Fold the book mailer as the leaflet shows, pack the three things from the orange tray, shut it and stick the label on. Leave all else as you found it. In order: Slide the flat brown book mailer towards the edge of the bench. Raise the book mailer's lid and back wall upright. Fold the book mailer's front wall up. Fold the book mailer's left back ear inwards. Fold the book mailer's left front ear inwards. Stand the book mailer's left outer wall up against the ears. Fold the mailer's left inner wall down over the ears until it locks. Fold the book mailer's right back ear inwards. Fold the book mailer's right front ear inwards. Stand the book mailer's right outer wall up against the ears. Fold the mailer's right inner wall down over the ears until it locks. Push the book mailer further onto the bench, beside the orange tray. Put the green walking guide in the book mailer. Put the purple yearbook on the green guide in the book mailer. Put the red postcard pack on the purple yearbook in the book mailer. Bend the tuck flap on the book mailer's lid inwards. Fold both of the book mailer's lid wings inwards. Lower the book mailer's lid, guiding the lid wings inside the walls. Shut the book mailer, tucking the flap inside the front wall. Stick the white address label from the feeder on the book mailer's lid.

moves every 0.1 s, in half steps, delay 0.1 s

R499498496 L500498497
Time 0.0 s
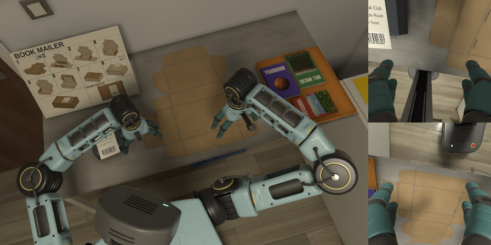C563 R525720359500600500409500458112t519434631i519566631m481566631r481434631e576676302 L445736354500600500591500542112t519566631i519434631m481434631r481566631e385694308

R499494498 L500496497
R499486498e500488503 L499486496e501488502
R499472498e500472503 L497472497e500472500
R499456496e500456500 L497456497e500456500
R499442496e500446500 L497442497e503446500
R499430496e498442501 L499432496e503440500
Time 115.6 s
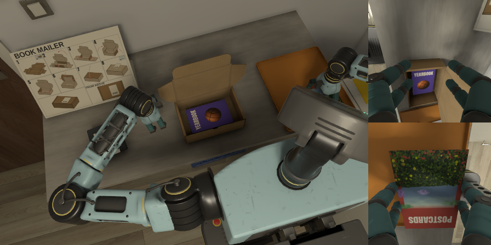C563 R612754398500600500524500403098t519443633i519557633m481557633r481443633e663679344 L459724370507596528469475592058t519537631i519463631m481464631r481537631e419679287

R405432497
R374454491e446546567
R353474488
R344486485498498501500
R341488482
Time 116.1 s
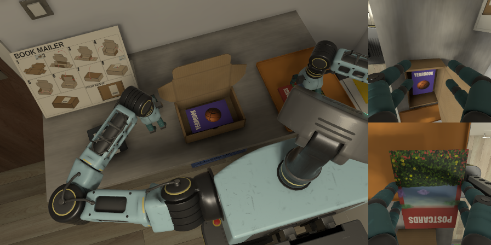C563 R591745398501600500524500403098t519443633i519557633m481557633r481443633e656686353 L459724370507596528469475592058t519537631i519463631m481464631r481537631e419679287

R340490480
R339492479
R340494478
R339494476
R341496475
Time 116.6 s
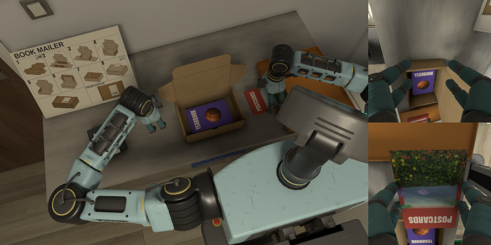C563 R559744395500600499525499403098t519443633i519557633m481557633r481443633e633697369 L459724370507596528469475592058t519537631i519463631m481464631r481537631e419679287

R341498475
R341500475
R343502475
R350506477
R365518486
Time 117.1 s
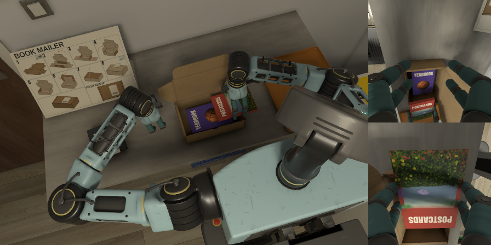C563 R526744391501600499525498403098t519443633i519557633m481557633r481443633e603700376 L459724370507596528469475592058t519537631i519463631m481464631r481537631e419679287

R384534494
R419558499
R450578499
R476580499
R489570499
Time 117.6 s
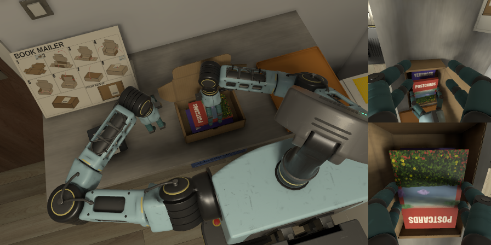C563 R507753390501600499525498403098t519443633i519557633m481557633r481443633e582700372 L458725370507596528469475592058t519537631i519463631m481464631r481537631e419679287

R497552500
R502536499
R504522499
hold
hold
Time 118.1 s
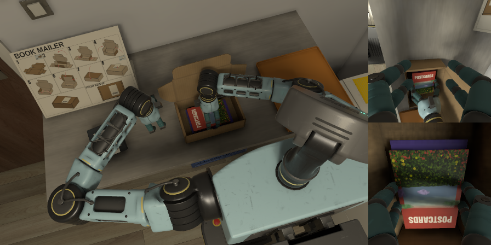C563 R505763390500600499525499403098t519443633i519557633m481558633r481443633e579703370 L459724370507596528469475592058t519537631i519463631m481464631r481537631e419679287

hold
Rt500519502i500471502m500471502r500529502
R503502500t500501500i500501500m500501500r500501500
Rt500498500i500502500m500502500r500498500
Rt500497501i500502501m500502501r500497501
Rt500498501m500500501
hold
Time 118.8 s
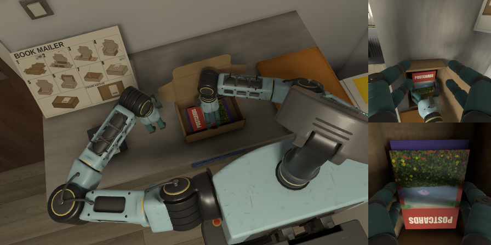C563 R505763390500600499525499403105t519440633i519561633m481561633r481440633e579703370 L459724370507596528469475592058t519537631i519463631m481464631r481537631e419679287

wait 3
Ri500498500
R504486499m500498501
R504462499502500499500
R504440499m500499500
R504428499t500499500i500501500m500501500
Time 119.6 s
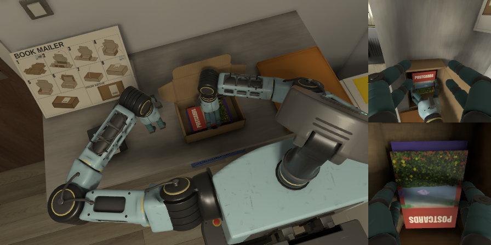C563 R506761390500600499525499403105t519439633i519560633m481560634r481439634e580703370 L459724370507596528469475592058t519537631i519463631m481464631r481537631e419679287

R512414496510500502500t500507498i500494498m500494498r500507498
R526394487522500505500
R539378478535500508500t500506498i500494498m500494498r500505497
R547368475542500510500i500499499m500500498r500499498e558460533
R550364472544500513500t500499499i500502499r500499499e554434538
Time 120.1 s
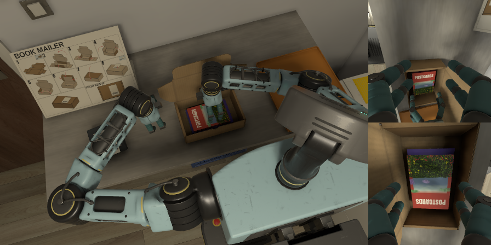C563 R508743389498600510525510404092t519446631i519554632m481554632r481446632e585698374 L458725370507596528469475592058t519537631i519463631m481464631r481537631e419679287

R550364472546500512500t500506501i500491501m500492501r500508501e550402542
R545376479546500512500t500501500i500499500m500498500r500502500e544386539
R535396495544500510500t500506501i500491501m500491501r500509501e533398528
R524418514544500510500t500498499i500503499m500502499r500498499
R513436528544500510500
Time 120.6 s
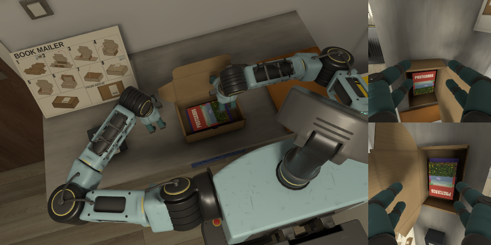C563 R516717386489591541523542412084t519449632i519550632m481550632r481449632e595681382 L459725370507596528469475592058t519537631i519463631m481464631r481537631e419679287

R506446539546500512500
R502452544546500512500
R497468557539500510500
R490492573
R481514588510500502500
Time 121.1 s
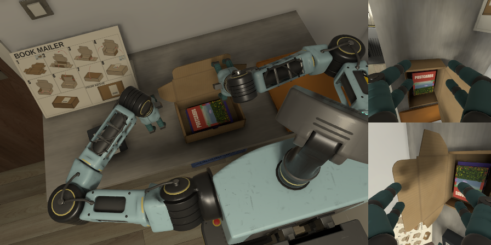C563 R517706394483573566519568429089t519447631i519553631m481553631r481447631e599673383 L459724370507596528469475592058t519537631i519463631m481464631r481537631e419679287

R479530594500500500500
R479538589494500499500
R484544575492500499500e495530497
R488548558492500499500e492530496
R491546546
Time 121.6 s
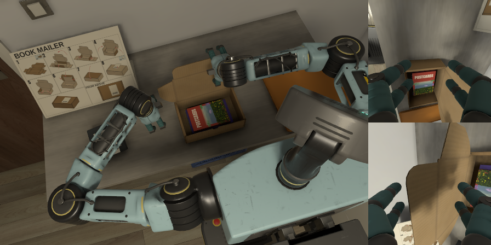C563 R513711412483572567518569430089t519447631i519553631m481553631r481447631e598675383 L459724370507596528469475592058t519537631i519463631m481464631r481537631e419679287

R496538529504500502500
R500524510521498506500
R504514492534498511500
R506508482543500512500
R507508477545500515500
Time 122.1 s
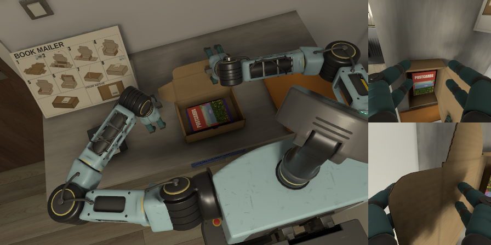C563 R512718417482567572517574435089t519447631i519553631m481553631r481447631e598679382 L459725370507596528469475592058t519537631i519463631m481464631r481537631e419679287

R508512475547500513500
R507522477547500513500
R508536478547500513500t499500501r500501501
R506554482543500512500
R506572488533498509500m500499501r500504502
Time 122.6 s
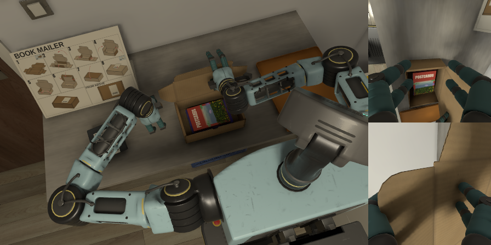C563 R513718413477540589510592461092t519445630i519554631m481554631r481444630e599683381 L459724369507596528469475592058t519537631i519463631m481464631r481537631e419679287

R503566495523500507500t500501501i500502500m500502500r500503501
R502544496m500502500r500502501
R504506492503500500500r500501501
R505468491489500496500
R514444491482500494500
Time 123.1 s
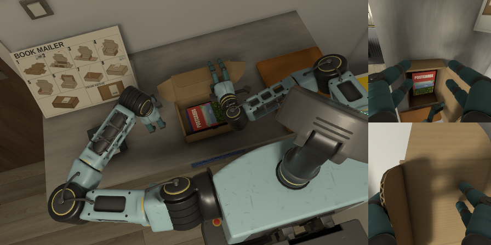C563 R513728411476525594506597475094t518445631i519555631m481555631r481446631e597690380 L459725370507596528469475592058t519537631i519463631m481464631r481537631e419679287

R529440494478500492500
R558450502479500494500t500499500i500487500m500488500r500499500
R594470508483500495500
R614486513482500499500i500488500m500488500r500498499
R616496516478500502500i500488500m500488500
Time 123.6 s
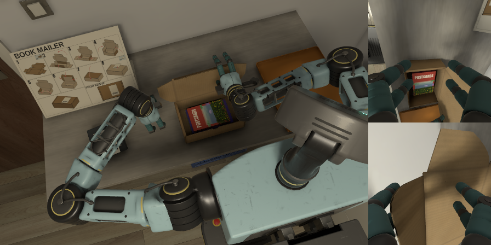C563 R520719411476538589510592463086t518445631i519547631m481547631r481445632e606684381 L458725370507596528469475592058t519537631i519463631m481464631r481537631e419679287

R598498516468496508500i500488500m500488500e621466474
R568498514454494517500i500488500m500488500
R543496512445490524500t500501500i500499500m500499500r500502500
R530494512439490529500t500516501i500482496m500482496r500525501
R524492511436488532500t500504500i500495500m500495500r500505500 L499496511500498490500t500495500i500505500m500505500r500495500
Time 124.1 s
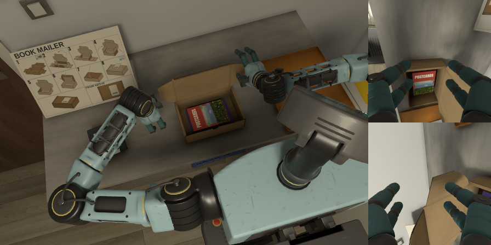C563 R538719414470557577506581442072t518444631i519532631m481533631r481444631e630678376 L459724370507596528469475592058t519537631i519463631m481464631r481537631e419679287

R524490511436488532500t500510499m500496500r500510499 L497488531501496473500
R524490511437488533500t500509499r500509499 L493482552503492456500t500495500i500505500m500505500r500495500
R523490512437488533500 L492478566504492445500t500495500i500505500m500505500r500495500
R523492515435490534500t500512500r500512500 L488478571506490441500t500495500i500505500m500505500r500495500
R523492515435490534500t500512500r500510500 L490478573506490441500t500496500i500505500
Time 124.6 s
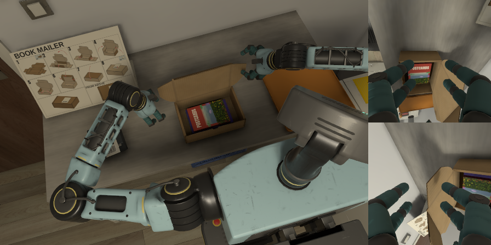C563 R542719415452575544497549413050t518461631i519527631m481526631r481463631e642674369 L458722377524593529462482591047t519531631i519468631m481469631r481531631e420681289

R523492515435488534500t500512498i500482495m500482495r500518496 L488478571506490441500t500492499i500512498m500512498r500487498
R523494515437488533500t500504500i500501500m500501500r500504500 L490478570505490439500t500499500i500502500m500501500r500498500
R520494512446490528500t500510498i500488497m500488497r500514497 L491480559505490449500r500501500
Rt500499501i500508502m500509502r500496501 L495488538505494468500m500496501
R506496501483496511500 L498492517503496485500
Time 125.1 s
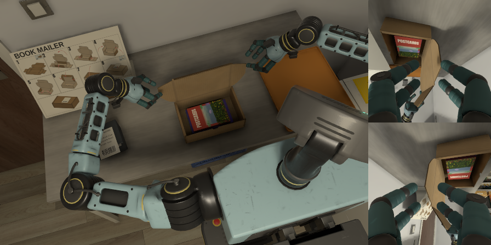C563 R546718417433574507497508400029t518475630i519520630m481520629r481477630e645676367 L457718391557575533452498588035t519526631i519475630m481475631r481525631e422687297

hold
hold
hold
L502500499
hold
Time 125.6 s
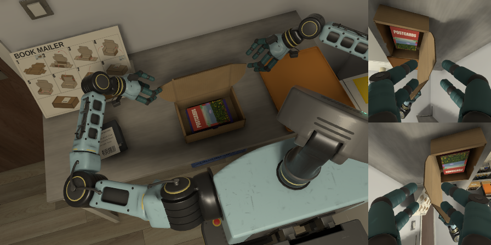C563 R547717417429571501499500400037t518473631i519526631m481527631r481473631e644677368 L457717394561571535451500587037t519527631i519473631m481473631r481527631e423688298

hold
R502500499 L502500499
hold
hold
R502500499
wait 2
R473524496 L524526511
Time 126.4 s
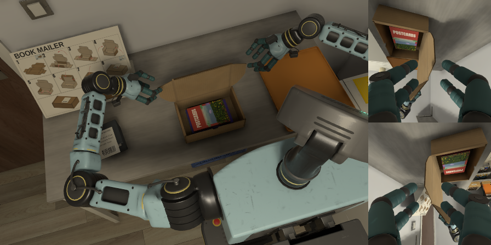C563 R547718418429571501499500400037t518473631i519527631m481527631r481473631e644677368 L457717394561571535451500587037t519527631i519473631m481473631r481527631e423689299

R449546495500502500500 L545550523500498500500
R441554494500514500500 L551558525500484500500
R452546495500530500500 L542546520500468500500
R464532491502546499500e492492506 L534530511500454500500
R472518484502554499500e498484504 L531520500501446502500
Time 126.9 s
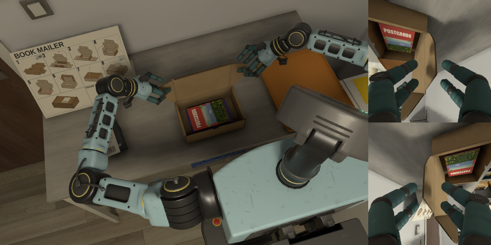C563 R538726418430571507490500401038t518473631i519527631m481527631r481473631e640680370 L464726399558571540442501582038t519527631i519473631m481473631r481527631e425692300

R476508480501560502500e498484504 L529510497503440500500
R476504480501564502500 L529504494503436500500
R476500480500568503500 L529500494502434499500
R478498482501570502500 L529498494502432499500
R484496480501572502500 L528496490502430499500
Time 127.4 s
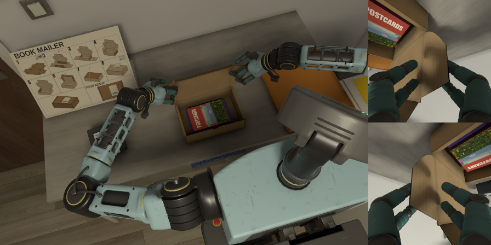C563 R533728415440572535450500413038t518472631i519527631m481527631r481473631e639678371 L469728399535572560414499551038t519527631i519473631m481473631r481527631e423690294

R487494477503572503500t500501500 L526496487502430499500
R490494475503572503500 L526496484502428499500
R487494474503572503500t501503499 L526496484502428499500t500498500m500501500
R484496474501574502500m500499500 L528496487503426500500i500501500m500502500r500499500
R479496474500574500500t501503499e390526530 L532496489503426500500t500494499i500507499m500508499r500493499
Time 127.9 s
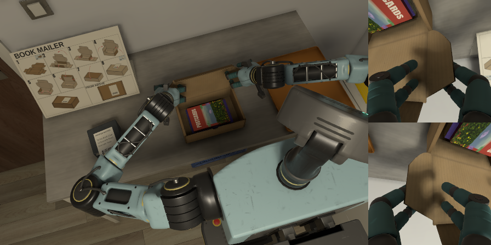C563 R531728412462571559416500446039t519472631i519527631m481528631r481473631e630683375 L473728396504571570400500506040t519529631i519473631m481473631r481527631e425695296

R466498471500574500500t500503500e369524526 L543496493503426500500t500491498i500513497m500513497r500487497e569568591
R456498468502570499500 L554498497502430499500i500511497m500511497r500489497e582564601
R463498473502552499500 L547498498500448500500i500506499m500506499r500494499
R476498480m500502501 Lt500503500i500490502m500490502r500510502
Rt500504499m500504501 Lt500505501r500510502
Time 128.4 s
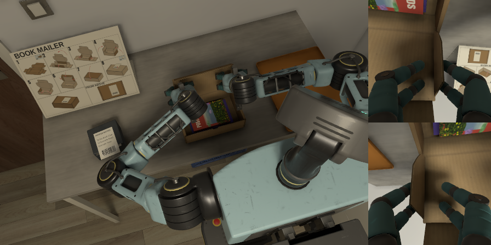C563 R525728408491571570401500488039t519472631i519527631m481524630r481473631e607688380 L480728396474571566407501462022t519523630i519484629m481484629r481520630e437707311

Lt500505501r500509501
Rm500504501 Lt500502501r500504501
Rm500504501 Lr500501500
Lt500498500r500498500
hold
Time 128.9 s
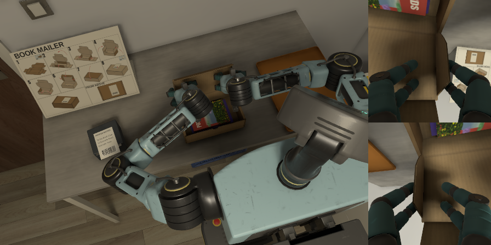C563 R524727407494570571400500491038t519473631i519527631m481527631r481473631e603689380 L481728396471571565409500459041t519531632i519474631m481473631r481529631e439709314

Lt500496499
R503500497499498498500t499500500i500504500m500507500r500496501 L500498497500502500500t500500499i500496500m500496500r500503499
R515496496499486498500t499499500 L492496491500514500500
R526494494496470498500t500498500m500507500 L482492481499528498500r500503500
R536490491496460498500m500502500r500499500 L476488473497540500500
R542486489496452498500m500498500 L472484469497548500500
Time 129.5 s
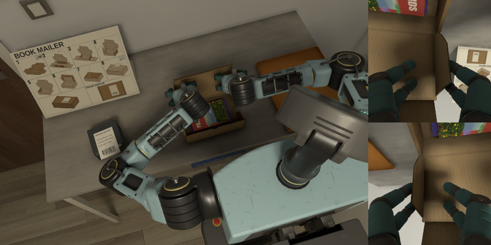C563 R526727407489571570401500485043t518471631i519530631m481533631r481470631e607688380 L480728395475571566406500465045t518532631i519470631m481470631r481530631e437707311

R556482486496438498500t500500499 L463482461496562501500
R564480487498424494500 L455480457495576504500
R559484491506420482500 L457482463495580519500t500499500
R547488495516422466500t500499501 L463486473498578535500
R535496502526426456500 L469492484500574551500
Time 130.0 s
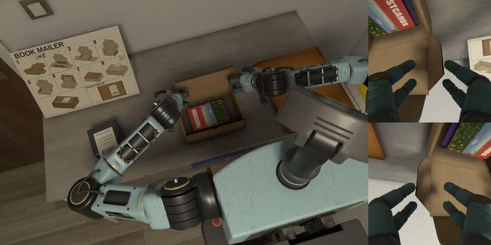C563 R535724404464573558417504444044t518470630i519531631m481531632r481470631e631682375 L473725388502573568400496508045t518531631i519470631m481469631r481531631e423692292

R528500506531428449500 L472498491502572560500
R525502508534430447500e521464494 L474500493503572564500
R526500507536430445500e516464495 L475500492503570564500
R527500504536430445500e512464496 L477500490503570564500
R526500507536430445500 L475500495503570564500
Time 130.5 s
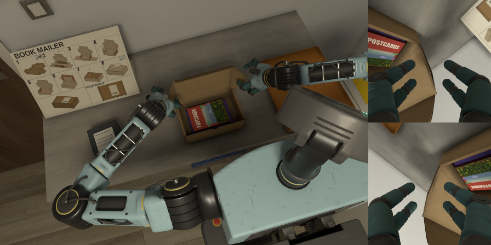C563 R541724405461575554461540417045t518469631i519531631m481531632r481470631e639675372 L467724386508575566425460553044t518530631i519470631m481469631r481531631e420683286

R529502520531432449500 L467502504501568558500
R529504536523436455500 L457504517498564551500
R529506559512446464500 L448506537493554536500
R522506575504456473500 L445508553490544526500
R504508574500468484500 L461508563491532515500
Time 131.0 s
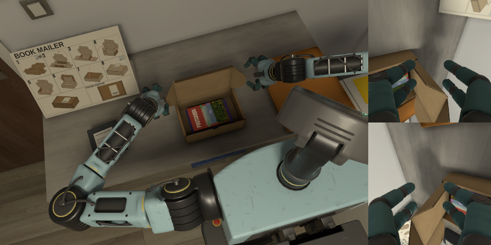C563 R546725410462578551516559421045t518469631i519531631m481531632r481470631e642670370 L460725388509578563475441577044t518530631i519470631m481469631r481531631e420681286

R484506562499478493500 L487508560495524507500
R463506530500482497500 L521506545500518503500
R450504499500482500500 L546504525501518502500
R446504474501482502500 L562504506501518502500
R447506460501482502500 L565506494500518500500
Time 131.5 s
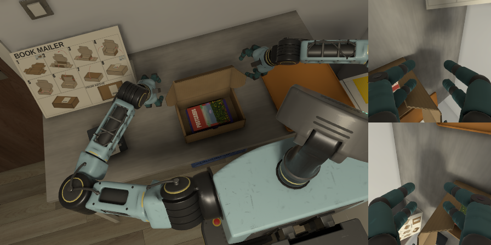C563 R543727421459581543535557425045t518469631i519531631m481531632r481470631e637669373 L458727399515581557493443582044t518530631i519470631m481469631r481531631e422686295

R456512456500484500500 L563512485502516499500
R465516454500488500500 L556516477
R477522449 L547522469500506500500
R489526445 L538526459
R501532440 L529530450500502500500
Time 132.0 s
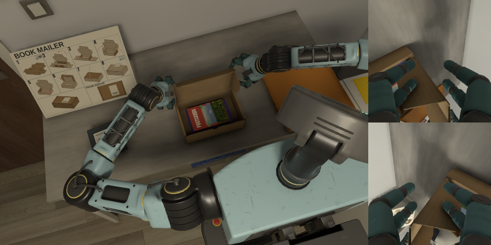C563 R534729413455581539542557429045t518469631i519531631m481531631r481470631e632670376 L470730396520580556501443582044t518530631i519470631m481470631r481531631e423689297

R508534440m500500499 L524534444
R512538439e506516495 L522538441
R515540439t500495500i500506500m500506500r500495500 L520540442
R513536440491500495500t500483500i500518500m500521500r500481499 L520534445490500500500
R512530439481500490500t500478500i500523500m500531499r500472498 L521528450480500501500
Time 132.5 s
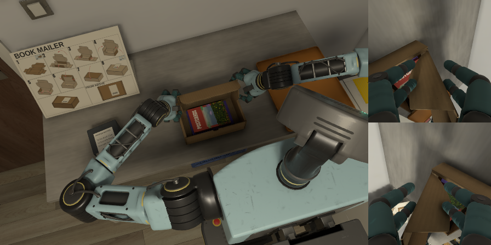C563 R535736401455580539542558430047t518468631i519532631m481530630r481468631e634674375 L475736386520580556502442582044t518530631i519470631m481470631r481532631e421688291

R510530443479500486500m500530497r500476498 L521526452474500500500r500497499
R513536446479500486500m500513499r500484498 L517530458474500500500r500496499
R515542449483500488500m500499500 L515534462479500499500r500495499
R516544453485500491500m500494501r500498500 L514538463482500499500
R511532466491500492500m500494501r500502501 L510530474r500492499
